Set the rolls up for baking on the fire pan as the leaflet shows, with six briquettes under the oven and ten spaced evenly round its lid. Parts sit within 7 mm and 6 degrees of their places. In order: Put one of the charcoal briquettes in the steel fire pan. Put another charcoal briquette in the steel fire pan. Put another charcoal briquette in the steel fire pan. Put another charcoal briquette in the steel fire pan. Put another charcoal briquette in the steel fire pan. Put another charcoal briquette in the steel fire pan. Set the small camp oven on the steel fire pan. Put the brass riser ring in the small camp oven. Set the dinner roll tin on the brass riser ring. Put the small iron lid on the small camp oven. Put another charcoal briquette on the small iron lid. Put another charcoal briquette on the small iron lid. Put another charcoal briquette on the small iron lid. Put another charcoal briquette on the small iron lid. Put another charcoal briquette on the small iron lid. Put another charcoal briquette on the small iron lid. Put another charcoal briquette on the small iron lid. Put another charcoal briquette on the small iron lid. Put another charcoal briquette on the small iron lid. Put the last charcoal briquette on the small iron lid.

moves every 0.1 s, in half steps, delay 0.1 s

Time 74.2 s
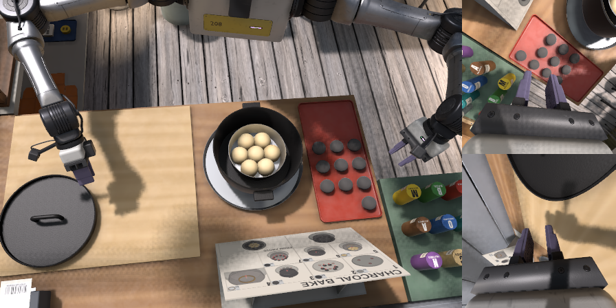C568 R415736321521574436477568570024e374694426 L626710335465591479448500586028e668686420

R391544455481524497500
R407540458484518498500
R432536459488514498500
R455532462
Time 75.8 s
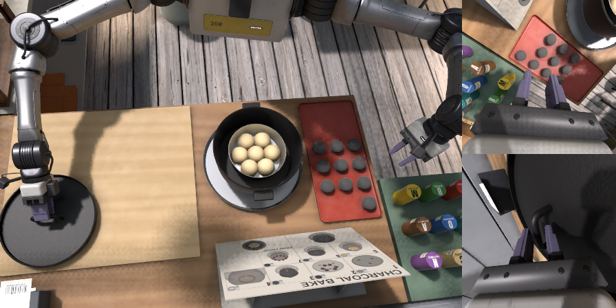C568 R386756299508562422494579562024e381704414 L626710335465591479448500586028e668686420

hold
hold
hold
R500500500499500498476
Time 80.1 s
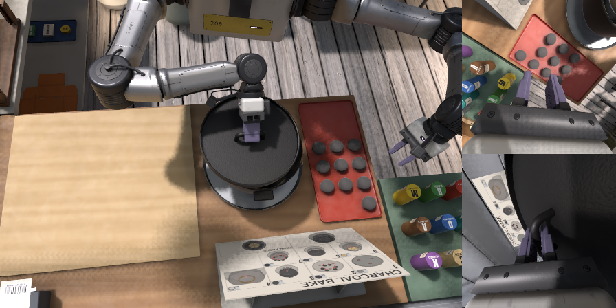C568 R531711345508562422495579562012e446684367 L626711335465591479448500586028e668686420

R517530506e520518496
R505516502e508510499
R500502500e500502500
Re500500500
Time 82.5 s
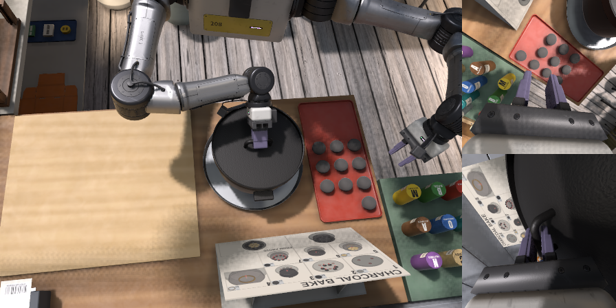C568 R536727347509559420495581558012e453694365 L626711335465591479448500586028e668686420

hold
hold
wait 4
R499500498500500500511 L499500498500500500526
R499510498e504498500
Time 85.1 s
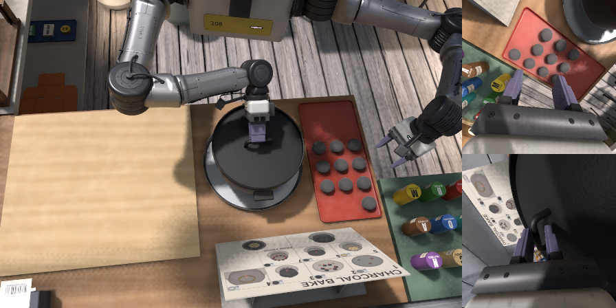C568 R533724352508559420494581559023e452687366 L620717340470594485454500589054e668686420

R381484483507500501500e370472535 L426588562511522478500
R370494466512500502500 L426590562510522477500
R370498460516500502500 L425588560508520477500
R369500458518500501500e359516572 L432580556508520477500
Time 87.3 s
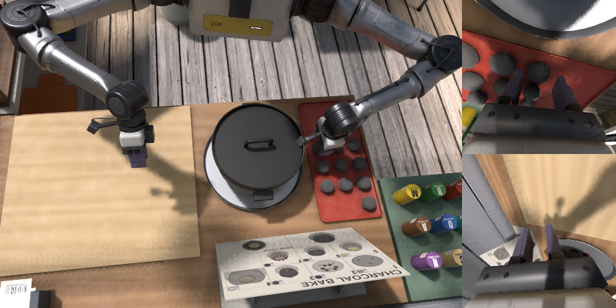C568 R455721331505585447492553584030e387682404 L591759363500600500480500598054e660694403

L501522502
hold
L499500498
hold
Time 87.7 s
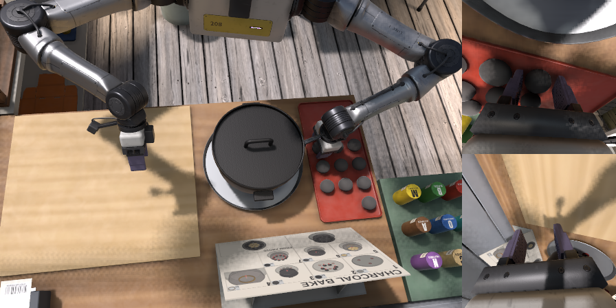C568 R455721331505585447492553584050e387682404 L591764363500600500480500598054e659696402

L500500500500502500460
L500500500500502500460
L500500500500500500460
L500500500500498500460
L500500500500500500490
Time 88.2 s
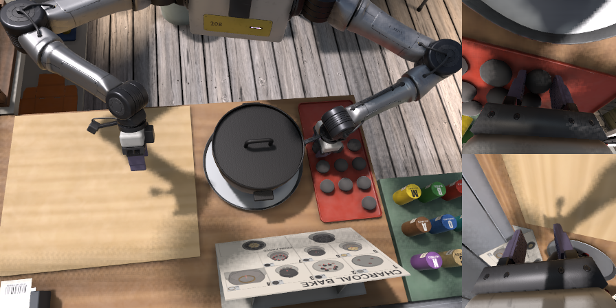C568 R455721331505585447492553584050e387682404 L591764363500600500481500598042e659696402

L500500500500500500490
L500498500500500500490
L500484500
L500464500
L493432499
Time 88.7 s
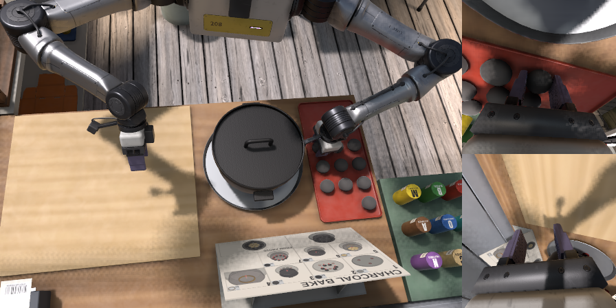C568 R455721331505585447492553584050e387682404 L591763363500600500481500598041e659696402

L485402500500498500500
L470382499500496500500e487454484
L452380500500494500500e477446468
L433386499500492500500
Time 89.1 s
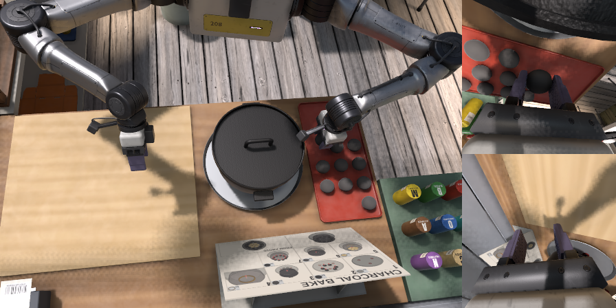C568 R455721331506585447492553584050e387682404 L588744363500600500479500598041e659689402

L416396499502490499500
L399412500502488499500
L388424500500488500500
L381438498501488502500e403444425
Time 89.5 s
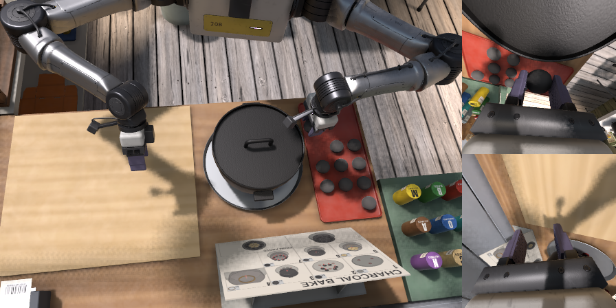C568 R455721331505585447492553584050e387682404 L571722363500600500472500596041e648678389

L374450499501488502500e392446429
L371464500500488500500e383452435
L369476501500488500500e380464443
L371498500499490503500e378480450
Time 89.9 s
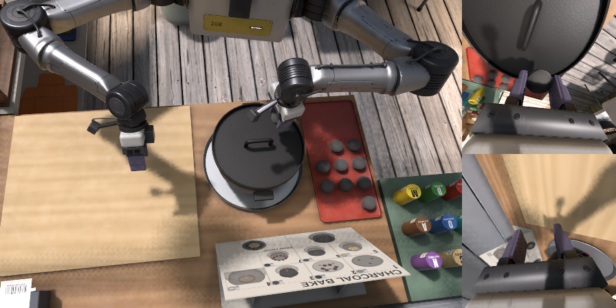C568 R455721331505585447492553584050e387682404 L545711362501600500464500593041e625667373

L379524499499490503500e383498457
L407554499501492502500e409518466
L439574499500494500500
L470576499
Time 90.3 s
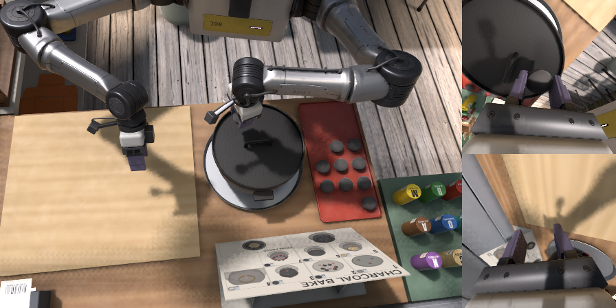C568 R455721331505585447492553584050e387682404 L522713362500600500458500591041e602665364

L487564499
L496546500
L500528500
L502512499
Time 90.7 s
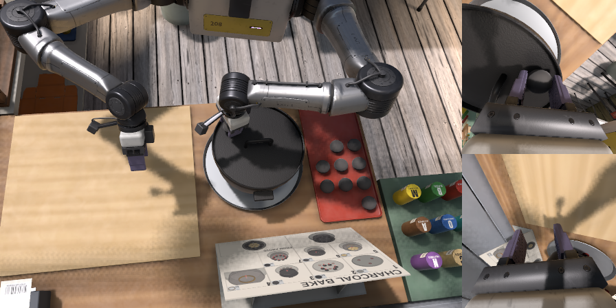C568 R455721331505585447492553584050e387682404 L515728362500600500456500590041e596672361

hold
hold
L500502500500500500513
hold
hold
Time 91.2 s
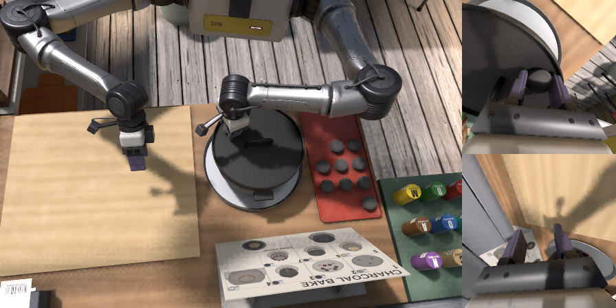C568 R455721331505585447492553584050e387682404 L516730362500600500456500590041e597673361

hold
hold
hold
L500494500
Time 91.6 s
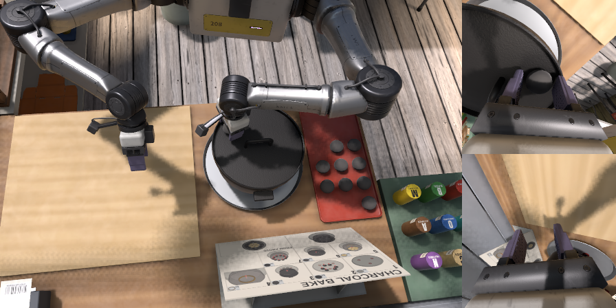C568 R455721331505585447492553584050e387682404 L516730362500600500456500590054e597673361

L500480500
L513460499
L536440498
L567440501500502500500e569466526
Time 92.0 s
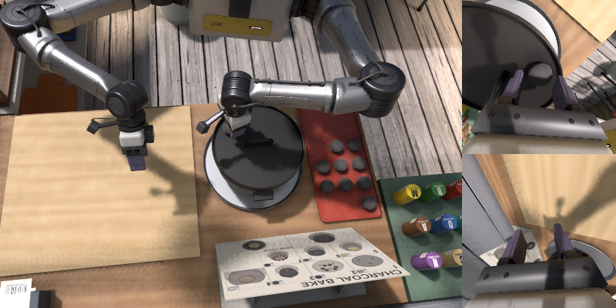C568 R455721331505585447492553584050e387682404 L517724362500600500456500590054e598671361

L598464503500504500500e599482536
L618492504500506500500e617504543
L626512503500508500500e622522550
L626524501500510500500e618530558
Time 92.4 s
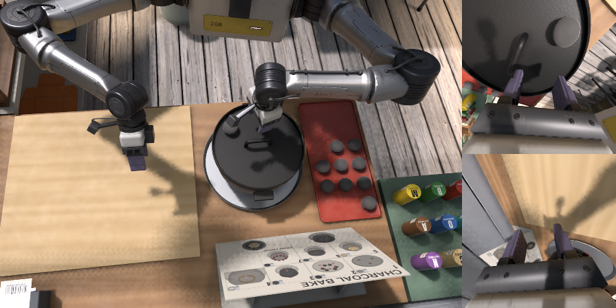C568 R455721331506585447492553584050e387682404 L538718363500600500459500591054e617668368

L624532502502512499500
L624536502502512499500
L624538502499510498500
L622542503499510498500
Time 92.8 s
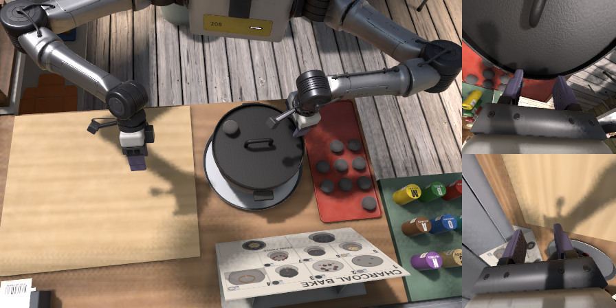C568 R455721331506585447492553584050e387682404 L565725363499600500467500594054e641676382

L620546503499512498500e584536596
L616552503500512500500
L608558502500510500500
L598566502501510497500
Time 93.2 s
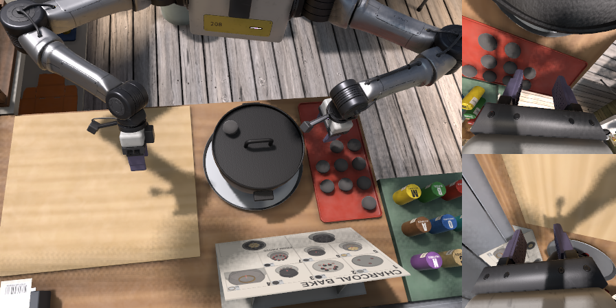C568 R455721331506585447492553584050e387682404 L590735364499600500475500597054e659684403

L578568501499508498500
L556566499499506498500
L534560499500504500500
L517548500500502500500
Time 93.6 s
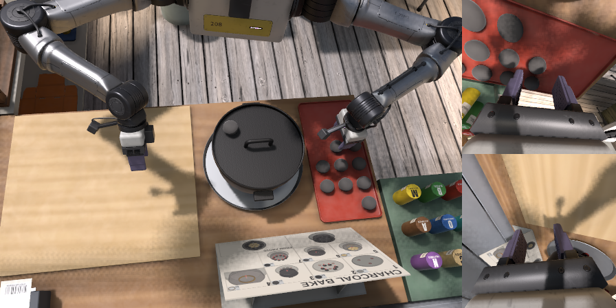C568 R455721331506585447492553584050e387682404 L605749364500600500480500598054e666691416

L507532501
L502518499
hold
hold
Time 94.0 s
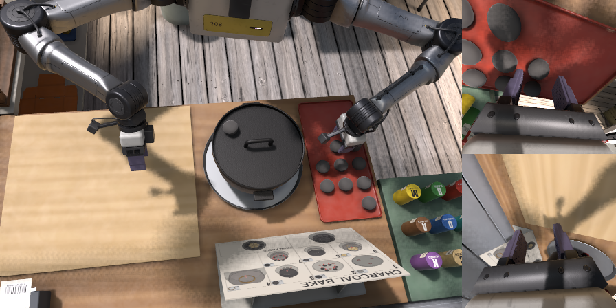C568 R455721331505585447492553584050e387682404 L606755364500600500481500598054e667693417

hold
L498520501
L498538501
L498544501
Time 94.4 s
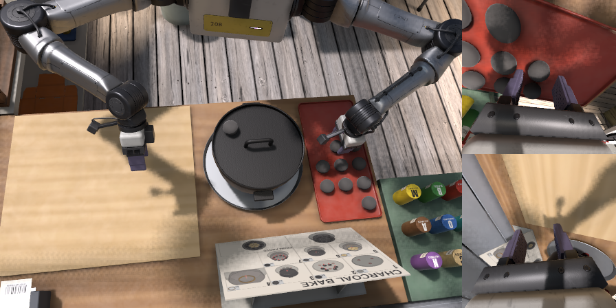C568 R455721331505585447492553584050e387682404 L606758364500600500481500598054e667694417

L500536500e496504491
L502520499e498498494
hold
L500500500
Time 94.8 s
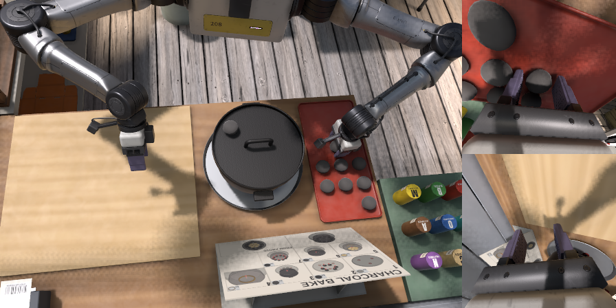C568 R455721331505585447492553584050e387682404 L606764364500600500481500598054e666695415

hold
L500500500500500500460
L500500500500500500460
L500500500500500500460
L500500500500500500460
L500500500500500500460
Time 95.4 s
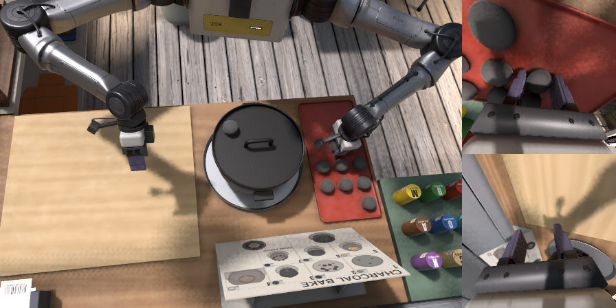C568 R455721331505585447492553584050e387682404 L606764364500600500481500598042e666695415

L500500500500500500490
L500496500500500500490
L500484500500500500490
L497464499
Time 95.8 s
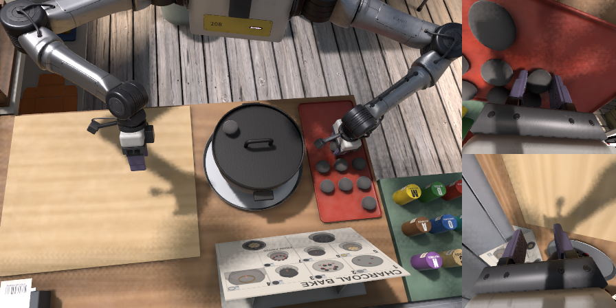C568 R455721331505585447492553584050e387682404 L606763364500600500481500598040e666695415

L487434499
L473406496500498500500
L451394490500492500500
L430398487500488500500e470462441
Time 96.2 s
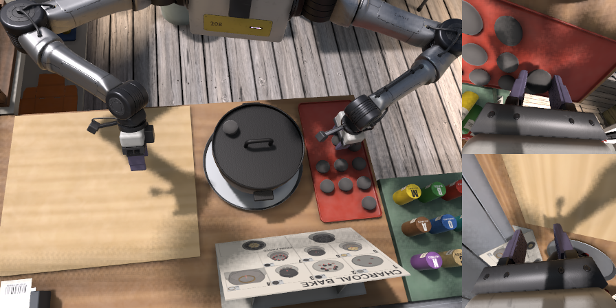C568 R455721331505585447492553584050e387682404 L603751364500600500480500598040e666692415

L410408485502484499500e454454419
L398418483502478499500e442450409
L391428481500476500500e430450407
L387438481500476500500e420452409
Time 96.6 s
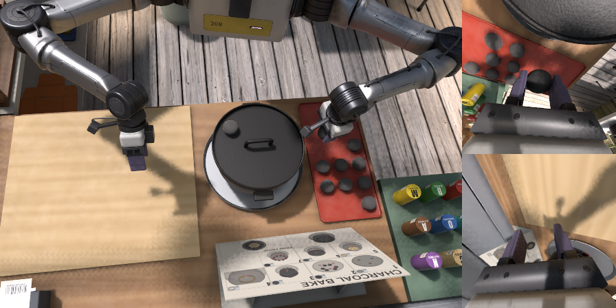C568 R455721331505585447492553584050e387682404 L583729360501600500466500594040e657683400

L382446481501476502500e411456413
L379452478501474502500e401452419
L377458478500474500500
L375464479498476501500
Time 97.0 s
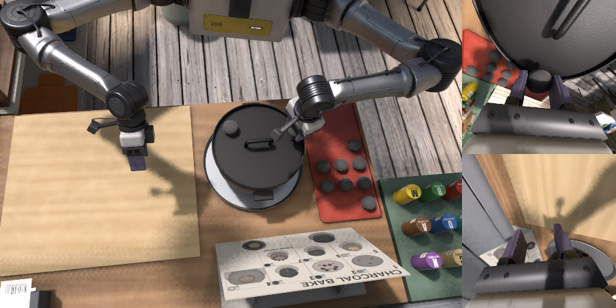C568 R455721331505585447492553584050e387682404 L558718356500600501449500586040e639673381

L373470480499476503500
L374480477499476503500
L377500478500478500500e381484457
L382520481500480500500e386496464
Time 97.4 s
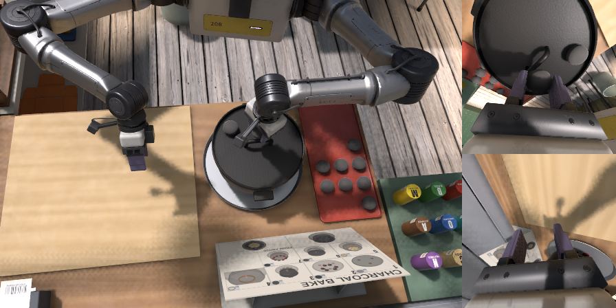C568 R455721331505585447492553584050e387682404 L531712351500600500435500576040e615666368

L407544484498486501500e409514472
L437562489499492503500e440528479
L467566494499496503500
L485558495
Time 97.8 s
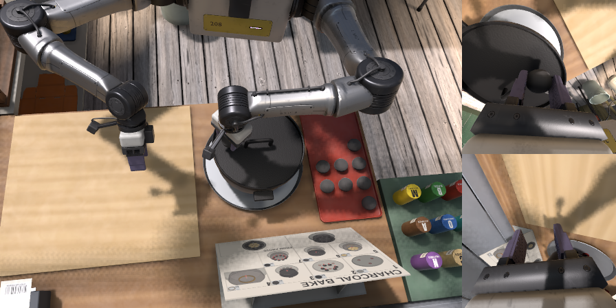C568 R455721331505585447492553584050e387682404 L514722348500600500428500570040e595668362

L497540497
L500526500
L502512499
hold
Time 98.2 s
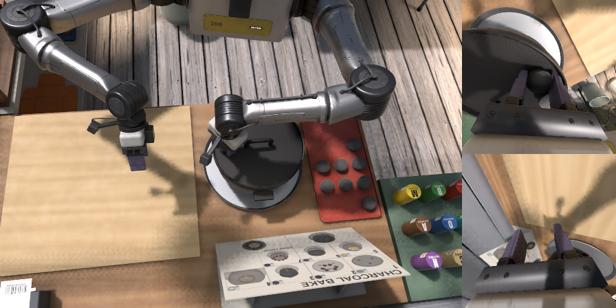C568 R455721331505585447492553584050e387682404 L512730348500600500428500569040e593673360

hold
hold
L500502500500500500513
hold
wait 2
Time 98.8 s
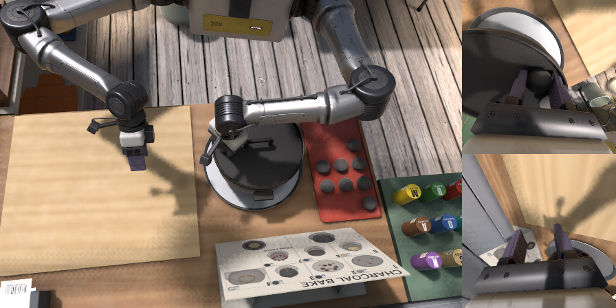C568 R455721331505585447492553584050e387682404 L513730348500600500428500569045e593673360

hold
hold
L500496500
L500482500
L506466500
